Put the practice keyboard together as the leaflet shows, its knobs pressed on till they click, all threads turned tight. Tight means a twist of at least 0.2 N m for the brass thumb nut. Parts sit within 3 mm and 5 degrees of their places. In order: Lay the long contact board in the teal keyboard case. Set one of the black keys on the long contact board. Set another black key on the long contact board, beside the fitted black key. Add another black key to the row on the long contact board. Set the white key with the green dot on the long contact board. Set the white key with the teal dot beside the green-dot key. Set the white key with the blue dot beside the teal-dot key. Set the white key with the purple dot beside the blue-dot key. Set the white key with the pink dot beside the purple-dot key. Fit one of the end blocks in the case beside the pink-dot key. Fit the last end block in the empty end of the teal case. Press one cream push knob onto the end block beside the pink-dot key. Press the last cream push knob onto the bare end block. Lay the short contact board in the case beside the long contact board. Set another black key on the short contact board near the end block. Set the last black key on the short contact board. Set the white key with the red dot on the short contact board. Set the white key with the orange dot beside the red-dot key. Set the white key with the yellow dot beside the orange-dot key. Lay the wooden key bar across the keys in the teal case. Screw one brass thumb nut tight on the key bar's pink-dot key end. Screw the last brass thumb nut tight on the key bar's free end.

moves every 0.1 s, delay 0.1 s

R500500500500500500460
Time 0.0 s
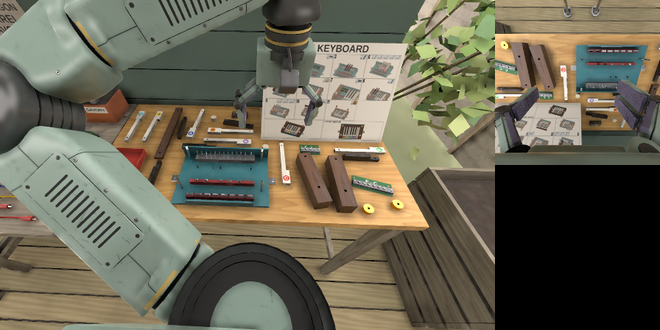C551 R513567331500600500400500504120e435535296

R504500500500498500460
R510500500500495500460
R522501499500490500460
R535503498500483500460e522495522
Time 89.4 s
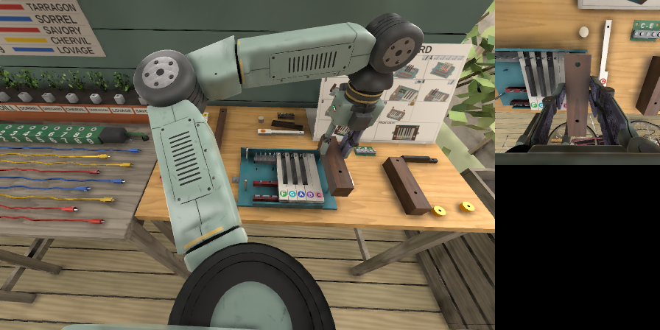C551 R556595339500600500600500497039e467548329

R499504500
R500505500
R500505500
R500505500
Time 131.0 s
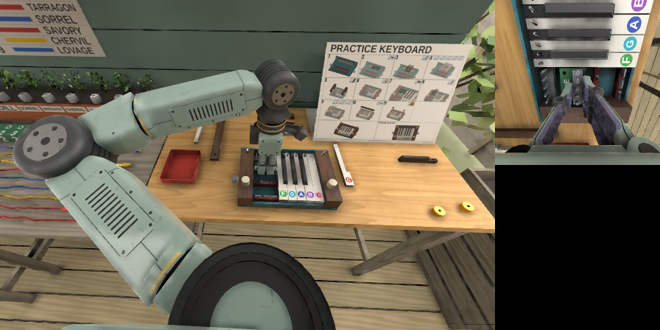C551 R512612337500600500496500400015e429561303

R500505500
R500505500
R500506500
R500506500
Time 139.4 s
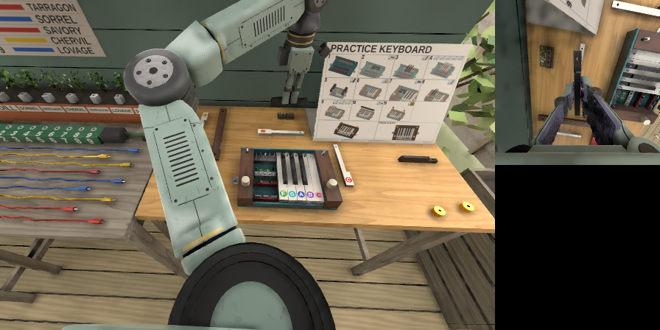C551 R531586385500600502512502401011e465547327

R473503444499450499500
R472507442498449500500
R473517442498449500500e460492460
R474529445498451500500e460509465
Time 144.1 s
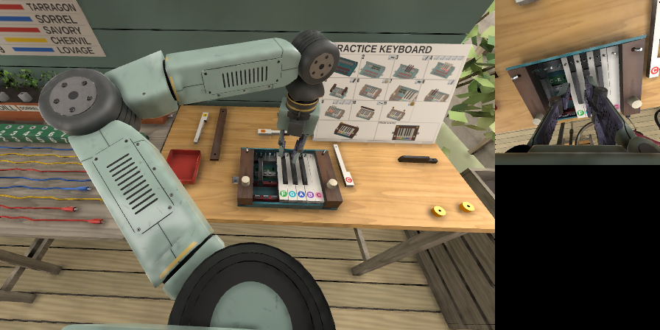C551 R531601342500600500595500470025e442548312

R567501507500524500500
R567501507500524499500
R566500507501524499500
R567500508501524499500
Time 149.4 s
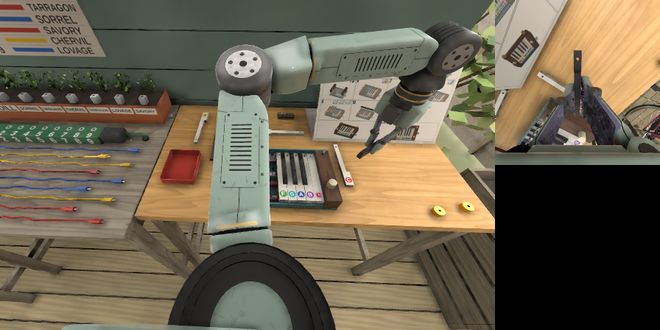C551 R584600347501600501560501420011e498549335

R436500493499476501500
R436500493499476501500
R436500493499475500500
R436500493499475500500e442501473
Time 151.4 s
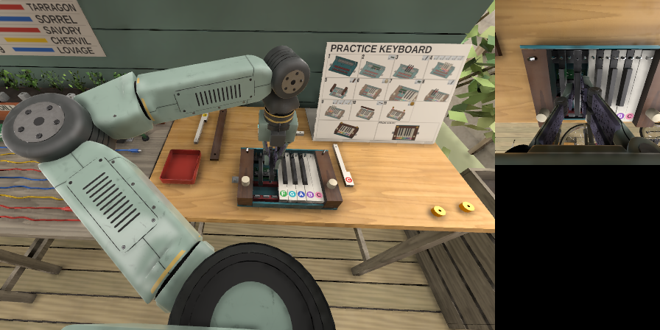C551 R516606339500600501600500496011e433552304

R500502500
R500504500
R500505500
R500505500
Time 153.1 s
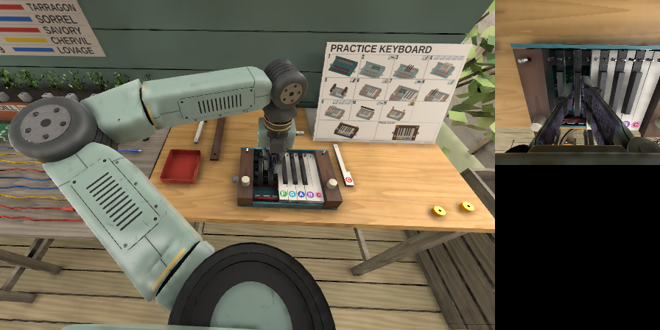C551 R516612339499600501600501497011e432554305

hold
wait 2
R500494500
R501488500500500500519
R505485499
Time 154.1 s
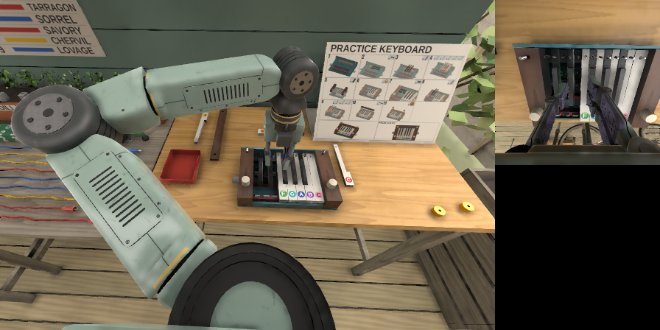C551 R521606339499600501600501497035e437550308

R557501495
R561500494e552494534
R562500494e555498532
R561500494e555511532
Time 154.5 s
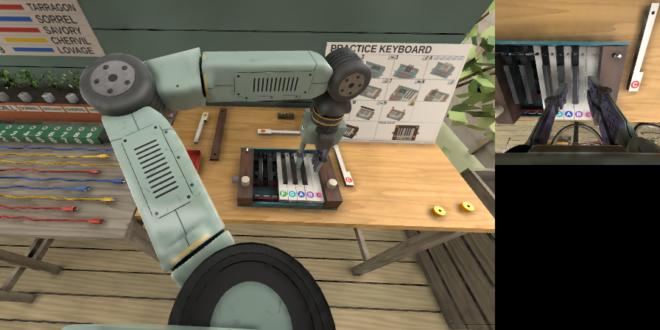C551 R544606337499600501600501497035e456546322

R559501494500500499500e554513527
R548504495
R537508497500501499500
R521510499
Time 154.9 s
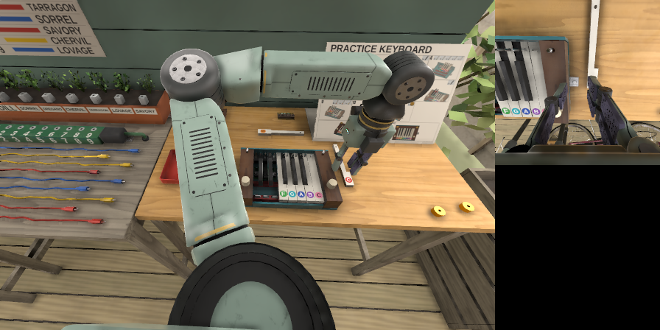C551 R568607334499600500600501497035e478549332

R510511499
R503508500
hold
R500500500
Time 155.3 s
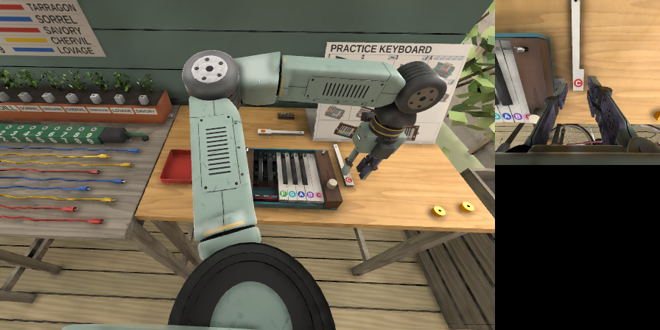C551 R574611334499600500600501496035e484551334

hold
hold
R500503500
R500508499
R500513499
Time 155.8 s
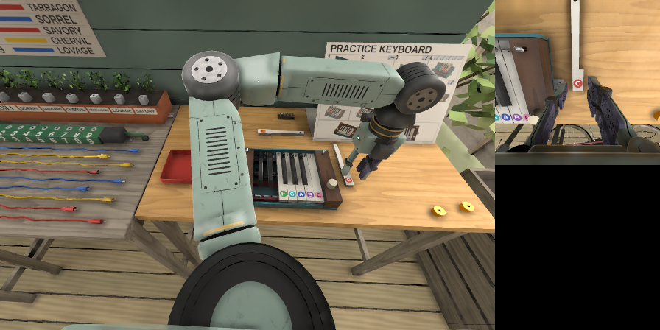C551 R574612334500600500600500496035e484551334

R500515499
R500513500
R501510500
R500507500
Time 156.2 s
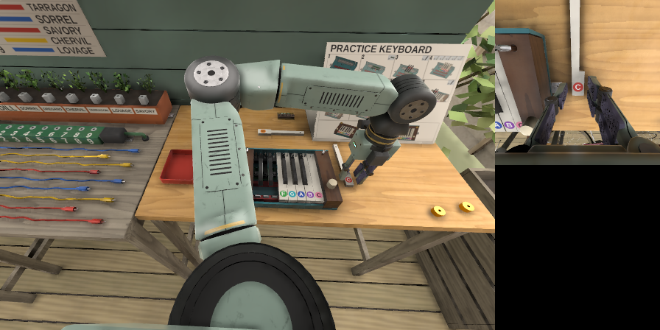C551 R574617333500600500600500496035e484553335

R500504500
hold
hold
R500500500500500500465
hold
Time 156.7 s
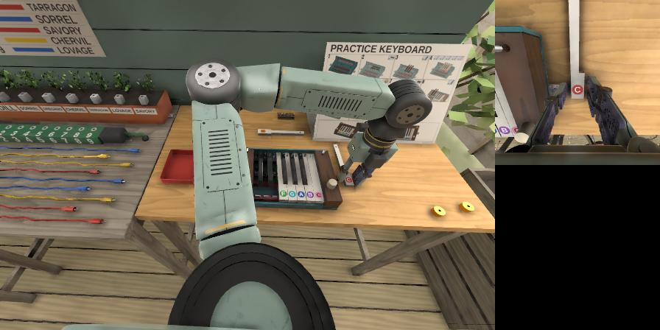C551 R574619333500600500600500496035e484554335

hold
hold
hold
hold
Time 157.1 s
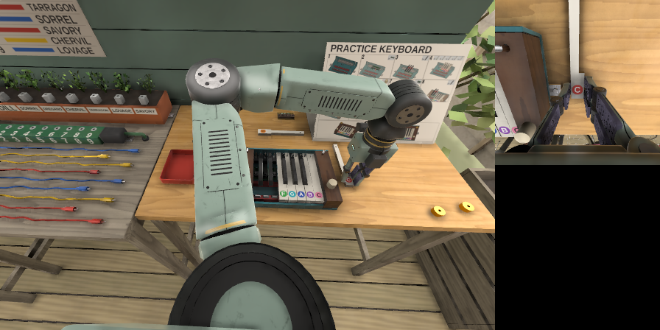C551 R574619333500600500600500496022e484554335

hold
hold
hold
hold
R500493500
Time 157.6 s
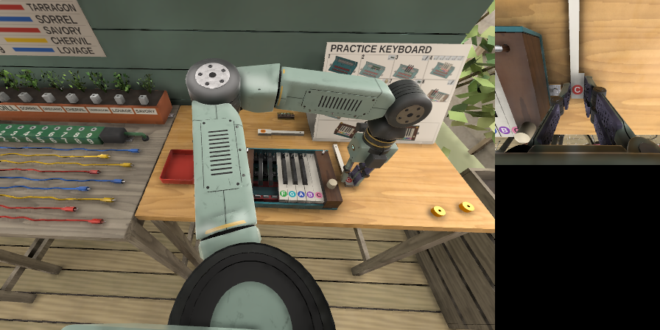C551 R574619333500600500600500496021e484554335

R499484500
R496471499
R491462498
R477461495499499500500e478486490
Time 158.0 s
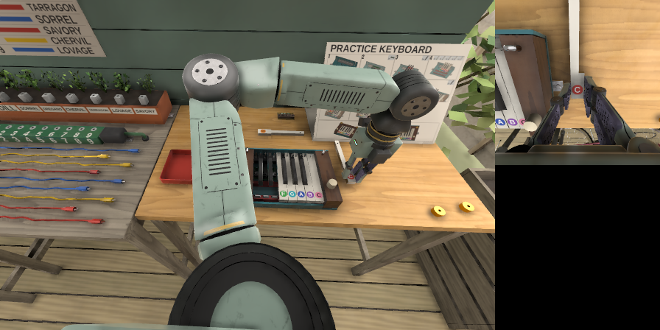C551 R573613333500600500600500496021e483551334

R463469492e465491487
R449481490498500500500e452498483
R440492487e443504478
R435499486498500501500e439509473
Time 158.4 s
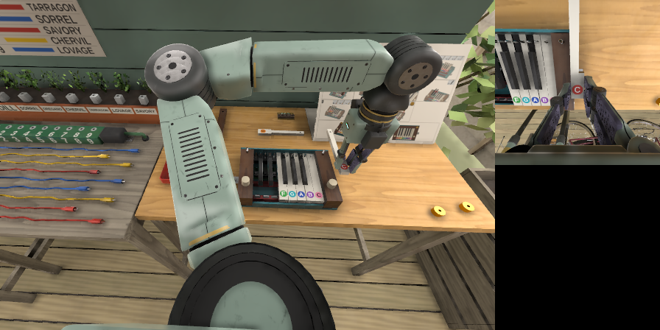C551 R559599330501600500600499497021e469547329

R434501486e440513468
R435501486498500501500
R436501486497500501500
R439500487e450508450
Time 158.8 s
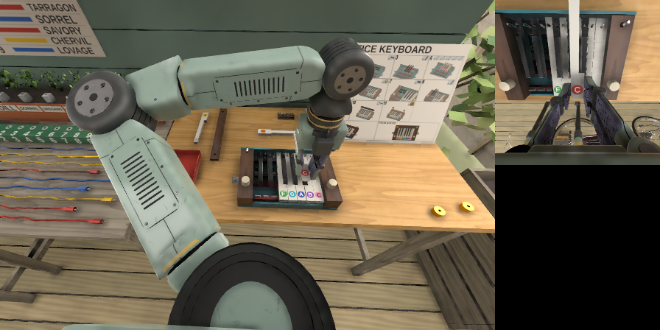C551 R532599324501600498600499497021e443552315

R444501488498500501500e457501446
R457505490
R472510493499500501500
R485514497
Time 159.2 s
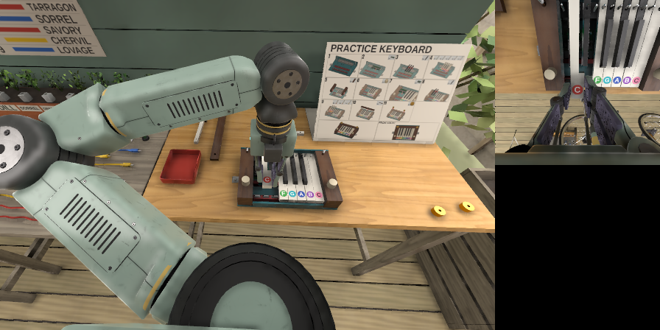C551 R510599320501600496600499497021e425555295

R494513499
R499508500
hold
hold
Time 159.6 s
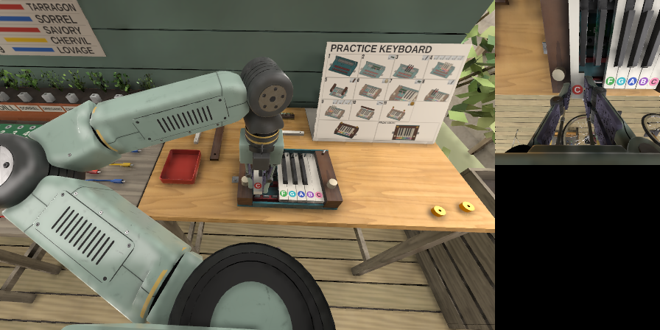C551 R506604319500600495600500497021e422558291

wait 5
R501501501
R501503501
R500504500
R500504500
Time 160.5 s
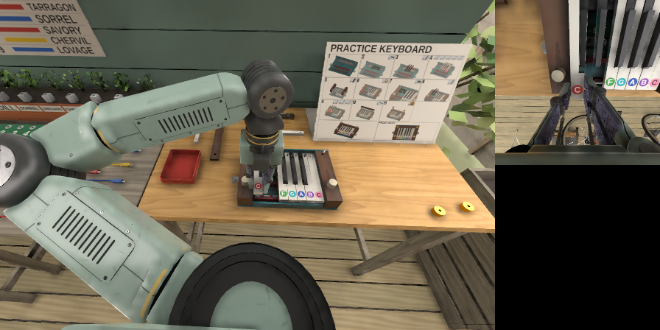C551 R506605319500600495600500497021e422558292

R500505500
R500505500
R500505500
R500504500
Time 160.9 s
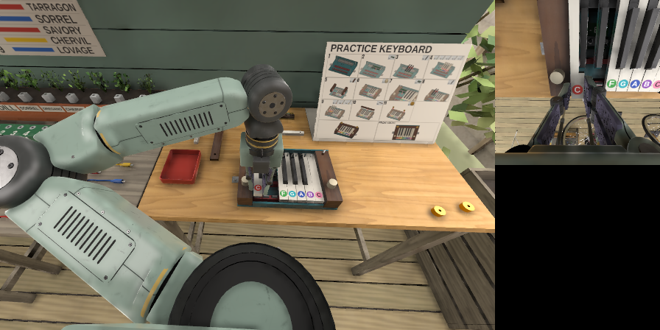C551 R506607319500600495600500497021e422559292

R500505500
R500504500
hold
hold
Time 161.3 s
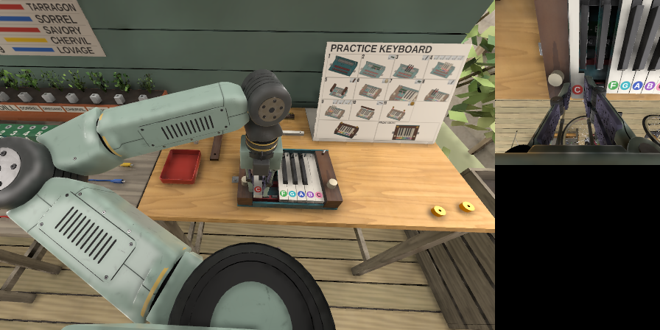C551 R506609319500600495600500497021e422560292

hold
R500500500500500500510
R500500500500500500504
hold
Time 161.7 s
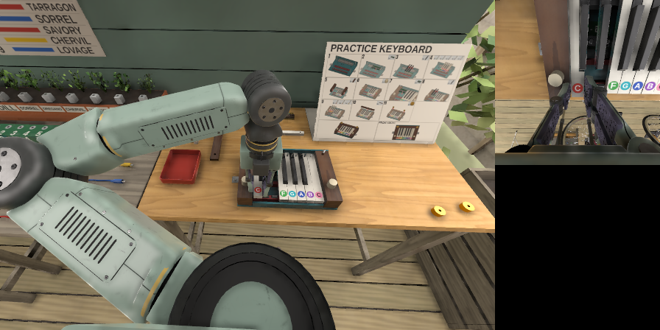C551 R506609319500600495600500497026e422560292

hold
hold
hold
R500492500
R500485500500500500509
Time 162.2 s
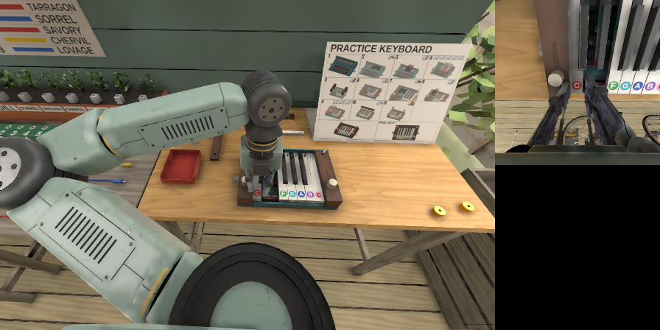C551 R506609319500600495600500497026e422560292

R500483502500502500500
R501486507500505500500e504485500
R502491520500513500500e508484506
R504496534500523500500e512494518
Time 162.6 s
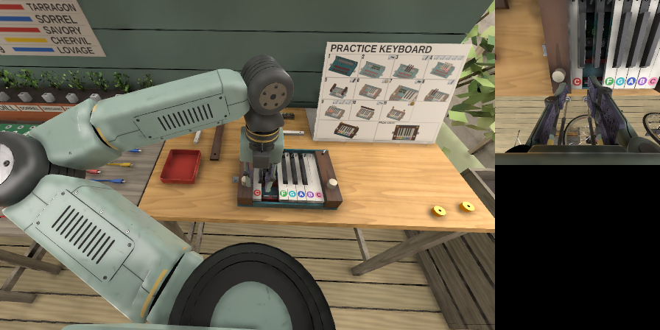C551 R506603320500600495600500494035e423556292

R506500550501533500500e517497526
R507501561502541500500e522499531
R508500568502545499500e524505534
R508501567502545499500e525500530
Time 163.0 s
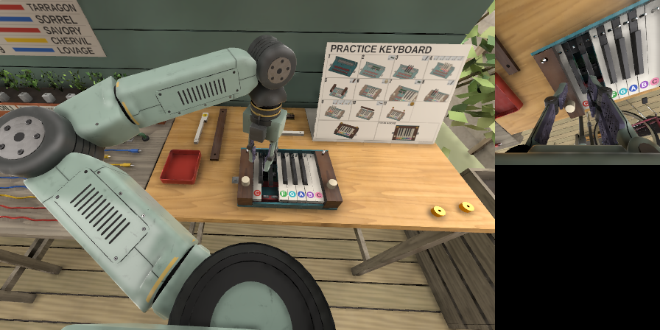C551 R508602340498600496587500451035e430554302

R508502568502546499500e527500529
R508503567502546499500
R507512562502542498500
R506521556502537498500
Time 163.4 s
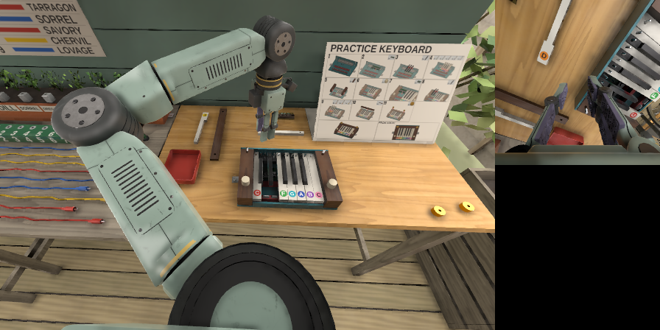C551 R512602368498600498538499408035e442556315

R504522540502527499500
R503517525502517500500
R501509512502509500500
R501503504501503500500
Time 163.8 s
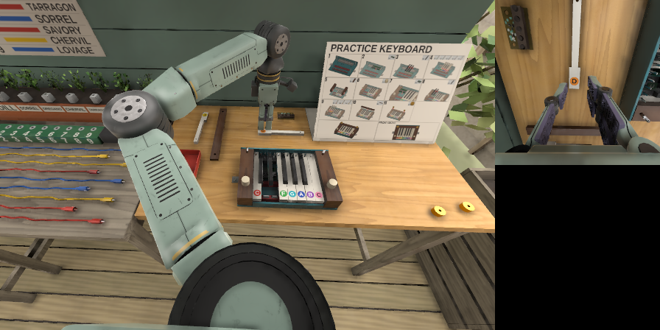C551 R514610385500600499498499400035e450563323

hold
R500500500
R500501500
R500504500
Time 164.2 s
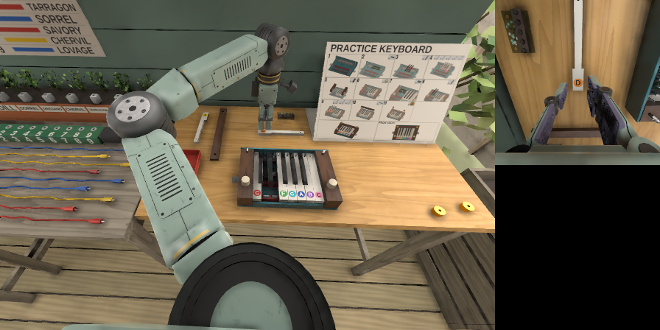C551 R514611387500600500495500400035e450563324

R500508499
R500512499
R500514499
R500513500
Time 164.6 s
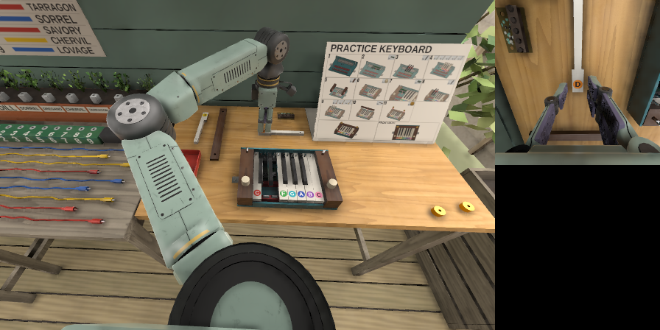C551 R514614386500600500495500400035e450565324

R500512500
R500507500
R500503500
R500501500
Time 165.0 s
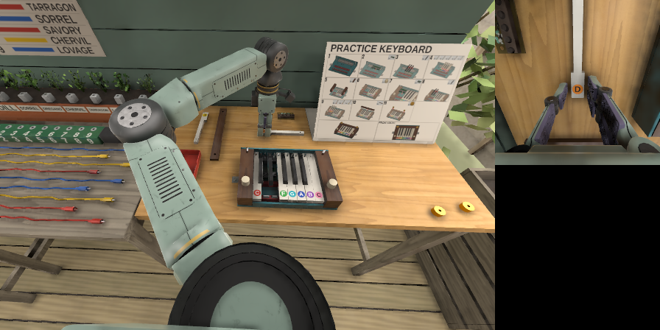C551 R514619386500600500495500400035e449567324

R500501500500500500465
hold
hold
hold
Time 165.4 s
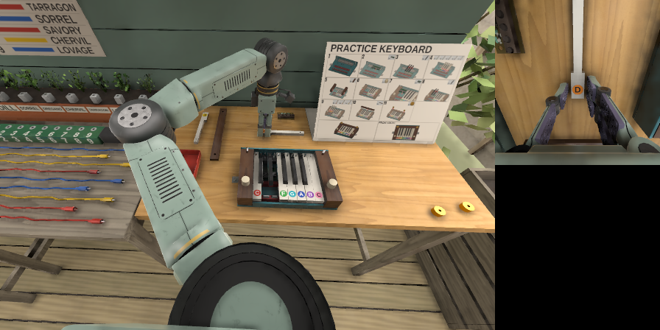C551 R514619386500600500495500400029e449567324

hold
hold
hold
hold
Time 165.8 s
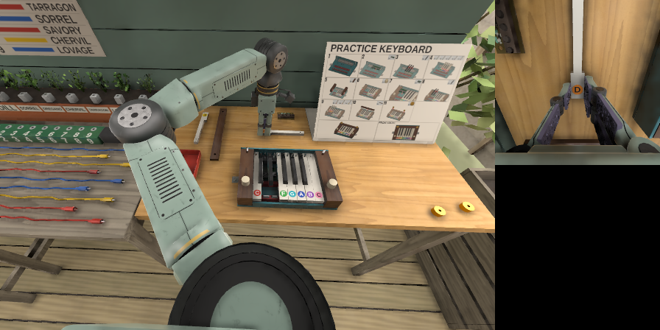C551 R514619386500600500495500400022e449567324

R500492499500499500500
R500484496500497500500
R500472486501490500500
R499467473500482500500
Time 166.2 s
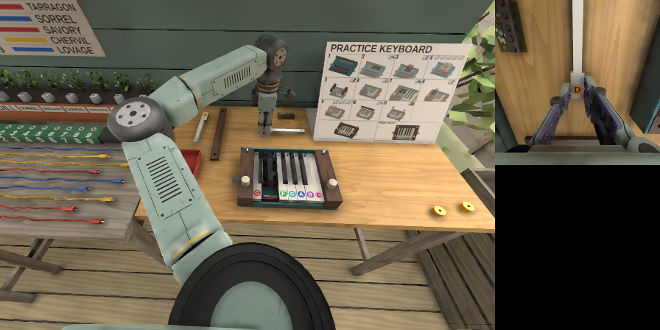C551 R514616386500600500497500400021e449565323

R498473457500472500500
R498484444499463499500
R498493436499458499500
R498498433498455499500
